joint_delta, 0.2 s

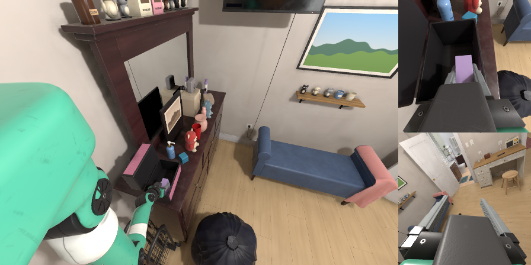R joints 0 -29 135 -1 -33 34, 353 -200 379, 96 0 -27, -15 -84 -52, 80. L joints 94 -15 85 28 -30 -38, 33 533 110, 18 69 -70, 97 -26 0, 34. Torso joints 632. Base. Head 86 43. Camera 206 83 938, 5 73 -68, 100 -7 0

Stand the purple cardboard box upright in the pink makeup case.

R500500500500501500500 L500518436527533466466 B500500500
